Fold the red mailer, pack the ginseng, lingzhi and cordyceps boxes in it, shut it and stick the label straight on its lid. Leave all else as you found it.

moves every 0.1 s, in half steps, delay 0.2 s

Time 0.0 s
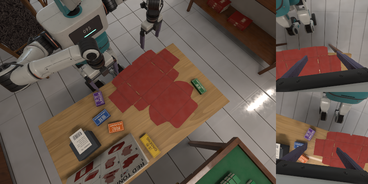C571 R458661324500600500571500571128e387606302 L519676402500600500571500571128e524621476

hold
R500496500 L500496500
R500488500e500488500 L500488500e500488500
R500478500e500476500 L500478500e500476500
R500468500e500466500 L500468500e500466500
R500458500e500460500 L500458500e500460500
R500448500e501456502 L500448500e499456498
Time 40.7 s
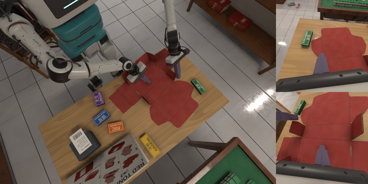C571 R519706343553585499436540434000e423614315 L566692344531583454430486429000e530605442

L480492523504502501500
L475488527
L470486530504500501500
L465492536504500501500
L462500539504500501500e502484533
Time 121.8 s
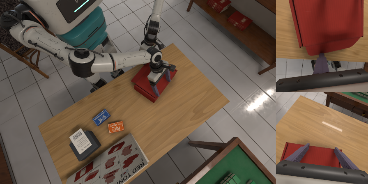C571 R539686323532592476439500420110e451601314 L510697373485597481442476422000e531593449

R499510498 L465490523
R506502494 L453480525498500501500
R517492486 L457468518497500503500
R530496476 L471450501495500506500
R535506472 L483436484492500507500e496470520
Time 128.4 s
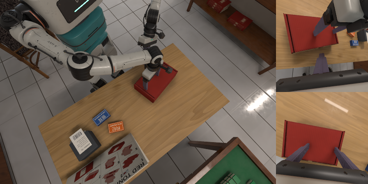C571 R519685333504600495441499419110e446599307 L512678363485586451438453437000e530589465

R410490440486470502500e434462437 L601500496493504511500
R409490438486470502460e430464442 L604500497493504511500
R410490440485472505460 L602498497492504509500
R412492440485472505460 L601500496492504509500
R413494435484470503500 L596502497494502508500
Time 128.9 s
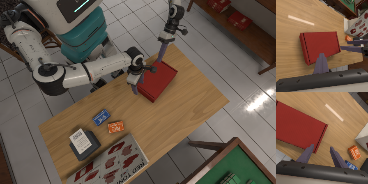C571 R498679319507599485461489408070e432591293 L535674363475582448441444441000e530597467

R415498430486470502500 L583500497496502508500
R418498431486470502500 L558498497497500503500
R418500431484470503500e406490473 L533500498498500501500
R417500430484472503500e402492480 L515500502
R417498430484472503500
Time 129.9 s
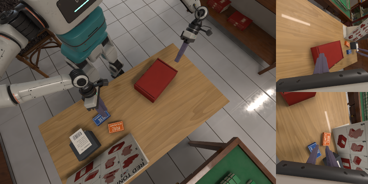C571 R450678279521591463519459411030e366593278 L559674363467576444444437446000e531605453

R404510455484472503500e360540575
R403512457486472502500e369532591
R405512458486474502500
R412510460486476502500
R425508467488478502500
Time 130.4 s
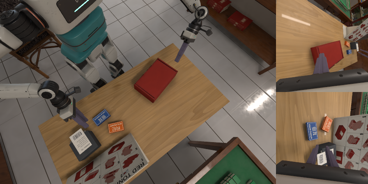C571 R427680267530586459540449424030e335601294 L559674363467576444444437446000e531605453

R447506477492484500500
R471502488496492499500
R488502495498498501500
hold
hold
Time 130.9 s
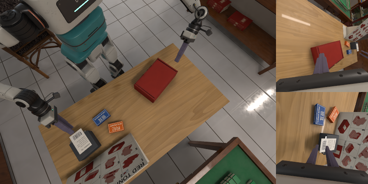C571 R410682260537582456552443437030e318601313 L559674363468576444444437446000e531605453

hold
hold
R508520491
R516536484500498500500
R517532482
R517516480
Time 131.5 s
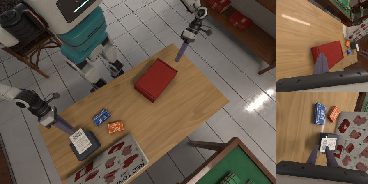C571 R410684259537582456552443437030e319601311 L559674363468576444444437446000e531605453

R516500483
R512488486
R510482486
R508482487
R508488491
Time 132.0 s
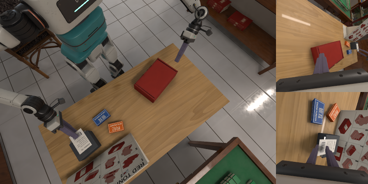C571 R415687254537582457553443437031e324601305 L560674363468576444444437446000e531605453

hold
R503500495
hold
R503502497500500500469
hold
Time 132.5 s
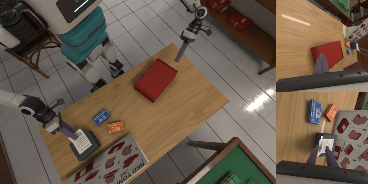C571 R416684253537582457553443437031e324601304 L559674363468576444444437446000e531605453

hold
hold
R503500495497500499500
hold
hold
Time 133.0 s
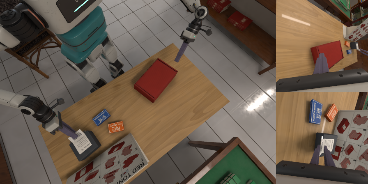C571 R415684253537582457553443437005e324601304 L559674363468576444444437447000e531605453

hold
hold
R505488494e497506503
R506470492
R507456489
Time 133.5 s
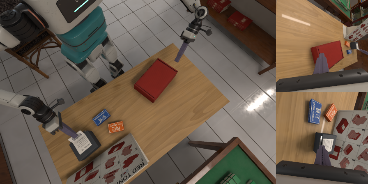C571 R416684253537582456553443438000e325601304 L559674363468576444444437446000e531605453

R506454492
R506444492
R509434495
R522432504
R540438515500498500500
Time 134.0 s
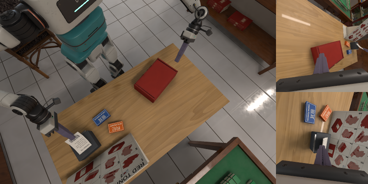C571 R418672250537582456553443437000e324601305 L560674363468576444444437446000e531605453

R566462530
R586486540503498501500
R594498546503496501500
R594500546501496502500
R595500548501496502500
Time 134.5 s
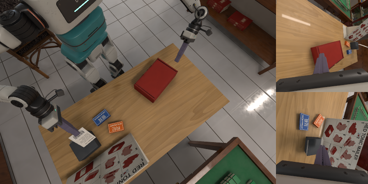C571 R431659256537583458554444438000e332599296 L559674363468576444444437446000e531605453

R593500549e598484446
R590500554502496499500e601480456 Le500498500
R586500559502494499500
R581500565
R580500569501496502500
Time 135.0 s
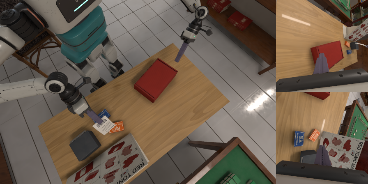C571 R457659271538583460557445439000e359595280 L560674362468576444444437446000e531605453

R580500569501496502500
R578500570503496501500e606488498
R578498570502496499500e607486508
R578498570502494499500
R578500570
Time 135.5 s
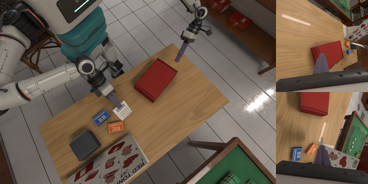C571 R479659290538585462560447441000e390592276 L560674363468576444444437446000e531605453

R578500570501496502500
R578500570501496502500
R578500570502496499500
R578500568502494499500e583494550
R578498570e581494557
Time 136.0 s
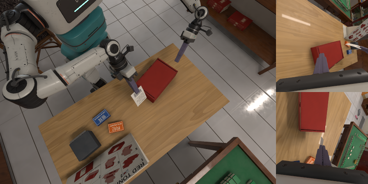C571 R501659310538585464563448442000e419591285 L560674363468576444444437446000e531605453

R578498570502496499500
R576500568503496501500
R570500564502494499500
R561498554
R543498537500498500500
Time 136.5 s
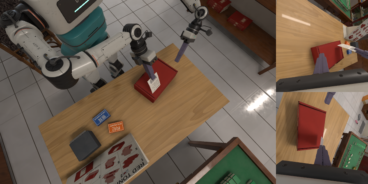C571 R522659329538587467566450444000e441592301 L560674363468576444444437446000e531605453

R523500520500498500500
R509500508
R503500501
hold
hold
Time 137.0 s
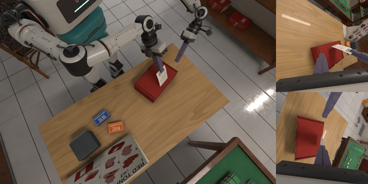C571 R532659338538587468567450445000e449593312 L560674363468576444444437446000e531605453

R491516490
R482532483
R481538491
R481532506 L494502495
R478530517 L466508471
